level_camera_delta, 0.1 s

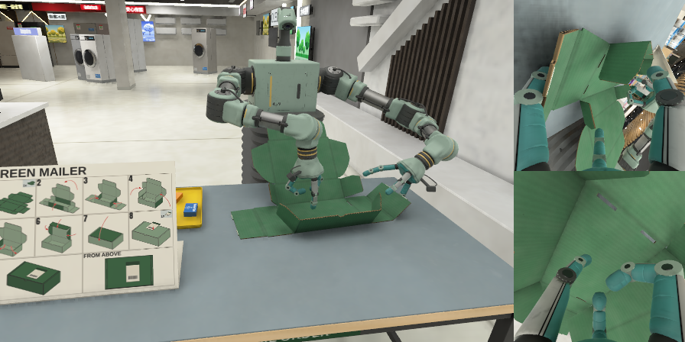R 178 491 934, 12 99 -1, -33 5 94, 24, tips 0 -23 155, 16 9 108, -17 10 108. L 429 476 982, -79 60 -15, -13 -40 -91, 142, tips 0 82 147, 69 -40 147, -71 -41 147. Base. Camera 553, 1 39 92, 100 -2 0

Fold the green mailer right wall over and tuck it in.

R511443463487513506487t500521493i500500500m500500500 L496502502500500501500i503498499m500501500 B500500500
